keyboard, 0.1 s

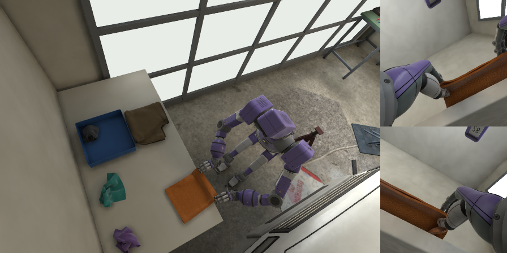R 282 1418 409, -82 -9 -56, 8 -100 5, 15, tips 16 31 124, 21 62 126, 4 62 125, -13 63 122. L 383 1430 238, -94 -11 -33, -10 99 -4, 0, tips 15 -36 126, 22 -51 126, 3 -51 126, -13 -47 122. Base. Camera 1469, 13 87 47, 99 -15 0

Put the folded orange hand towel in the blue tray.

R> x2 thumb -1 2 0 index 0 -2 0 middle 0 -1 0 ring 0 -2 0 L> x1
